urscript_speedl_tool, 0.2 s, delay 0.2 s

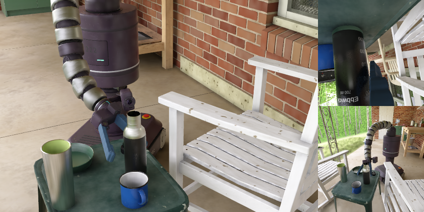R -63 703 1205, 69 43 -58, 64 -1 77, 116. Camera 1233, 0 42 91, 100 1 0

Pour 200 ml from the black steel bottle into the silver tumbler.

speedl(in_tool([0.002, -0.010, 0.017, 0.00, 0.00, 0.00]), a=5)
rq_move(0)
